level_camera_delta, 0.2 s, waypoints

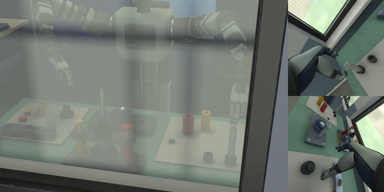R -341 670 1616, 0 100 0, 65 0 -76, 81, tips 13 -11 103, 20 89 104, 5 90 105, -8 34 55. L 301 656 1256, 0 100 0, 23 0 97, 54, tips 13 -6 104, 20 -72 105, 5 -72 105, -9 -34 56. Base. Camera 844, 0 42 91, 100 1 0

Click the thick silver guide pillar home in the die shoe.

R500500500t500500500i500500500r500500500 L501514500500500500491t500494500i500505500m500504500r500500500 B500500500
